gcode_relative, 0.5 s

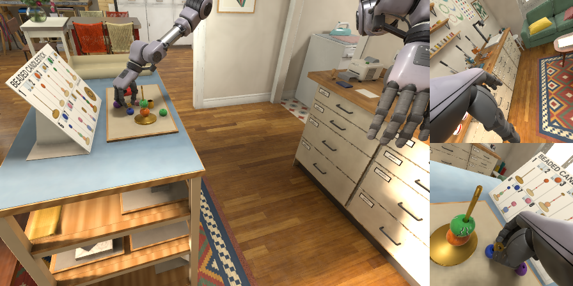R 462 -418 63, 0 1 -100, 98 -18 0, 17, tips 15 30 124, 22 63 126, 5 62 125, -12 43 56, -28 40 51. L 593 424 332, 0 0 -100, -100 0 0, 96, tips 15 12 123, 26 -105 124, 5 -106 125, -16 -106 122, -40 -102 103. Base. Camera 1092 346 542, -72 -38 -58, -51 86 6

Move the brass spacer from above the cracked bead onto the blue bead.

T1 G91 G1 X0.2 Y1.3 Z-6.8 A0.0 B0.0 C0.0 S2.5
T1 M100 (thumb) -0.7 -4.0 2.1
T1 M100 (index) 0.0 1.1 1.1
T1 M100 (middle) 0.0 0.9 0.5
